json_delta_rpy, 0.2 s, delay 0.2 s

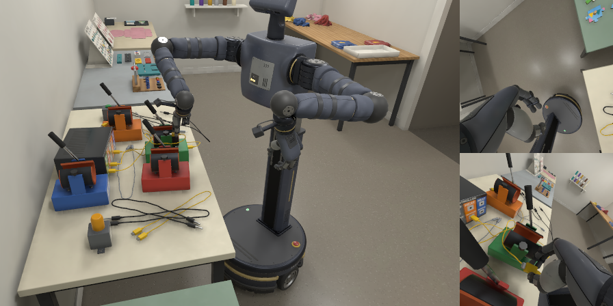R 434 -183 995, 10 -5 -99, -55 -83 -1, 12, tips 16 32 124, 25 58 125, 7 60 126, -10 43 56, -22 42 51. L 440 372 1134, -23 -63 -74, 13 -78 61, 28, tips 15 -25 124, 24 -69 126, 6 -68 125, -10 -40 66, -22 -39 60. Base. Camera 1183 942 1711, -59 -62 -52, -74 67 4

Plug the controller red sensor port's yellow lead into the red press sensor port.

{"right": {"position": {"x": -22.6, "y": 32.0, "z": -30.9}, "grip": 0.00}}
